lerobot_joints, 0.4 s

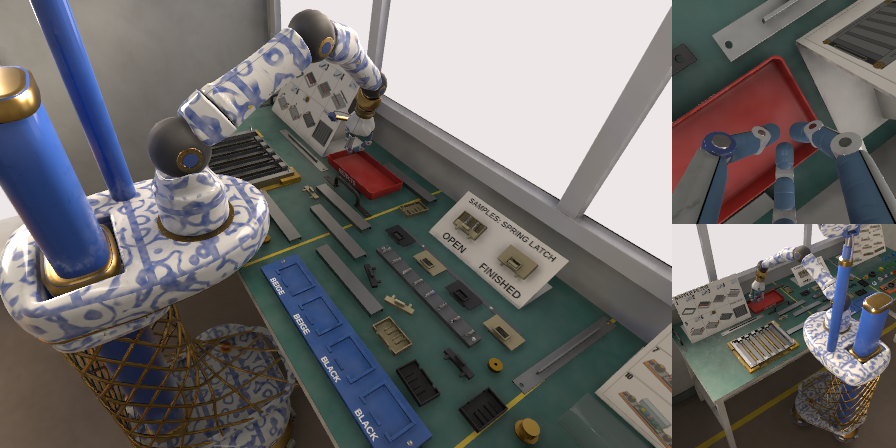R joints -5 56 16 74 5 46 -20, 620 213 57, 2 30 -95, 87 47 16, 11, tips 0 -13 146, 13 7 147, -11 7 147. Torso joints 592. Base. Camera -41 -672 677, 43 62 -66, 85 -53 6
{"j1.pos": -4.7, "j2.pos": 56.0, "j3.pos": 15.7, "j4.pos": 73.6, "j5.pos": 5.5, "j6.pos": 46.5, "j7.pos": -19.9, "grip.pos": 8, "thumb_x.pos": 0.0, "thumb_y.pos": -13.0, "thumb_z.pos": 146.4, "index_x.pos": 12.7, "index_y.pos": 7.5, "index_z.pos": 147.0, "middle_x.pos": -11.2, "middle_y.pos": 7.1, "middle_z.pos": 146.5, "t1.pos": 592.2, "forward.pos": 0.0, "left.pos": 0.0, "turn_left.pos": 0.0}

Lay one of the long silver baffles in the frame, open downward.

{"j1.pos": -3.3, "j2.pos": 56.4, "j3.pos": 8.6, "j4.pos": 67.7, "j5.pos": 3.9, "j6.pos": 50.1, "j7.pos": -12.8, "grip.pos": 7, "thumb_x.pos": 0.0, "thumb_y.pos": -12.8, "thumb_z.pos": 146.3, "index_x.pos": 11.2, "index_y.pos": 7.2, "index_z.pos": 146.7, "middle_x.pos": -11.4, "middle_y.pos": 7.2, "middle_z.pos": 146.6, "t1.pos": 592.2, "forward.pos": 0.1, "left.pos": -0.2, "turn_left.pos": 0.0}
